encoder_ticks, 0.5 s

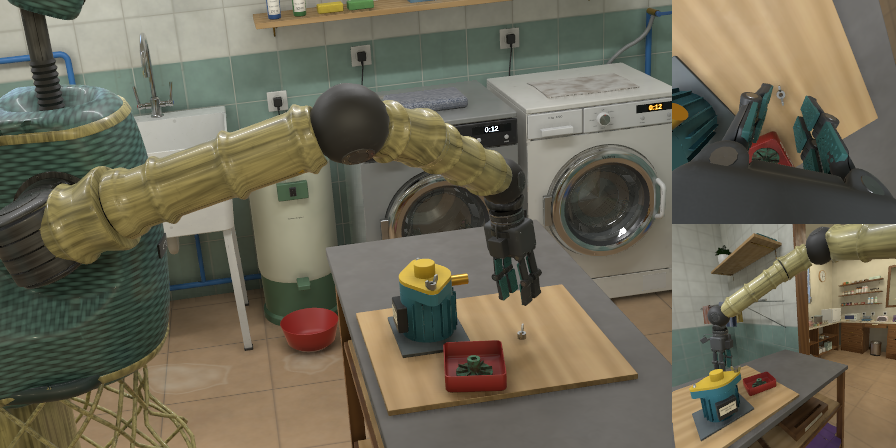R joints 109 6 51 79 114 54 13, 850 106 120, 13 6 -99, 73 -68 6, 40. Torso joints 734. Camera 630 -1586 934, -7 93 -36, 100 4 -9
3293,2119,2623,2949,3350,2657,2199,40,734

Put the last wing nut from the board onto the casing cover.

3213,2105,2672,2856,3363,2770,1837,40,734
